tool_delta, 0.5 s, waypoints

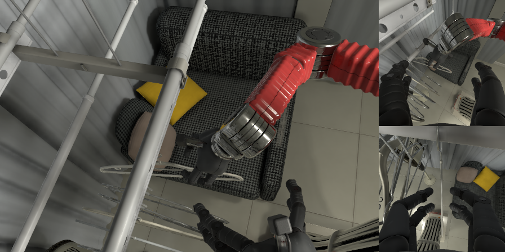R -91 695 234, -51 86 5, 9 0 100, 32, tips 18 -24 146, 18 24 146, -18 24 146, -18 -24 146. L 20 495 92, -27 61 75, 96 12 24, 126, tips 18 74 147, 18 -74 147, -18 -74 147, -18 74 147. Camera 2065, -13 89 43, 99 14 0

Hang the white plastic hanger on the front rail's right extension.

R500500529500501500501t500499501i500500501m500500501r500500501 L500500500
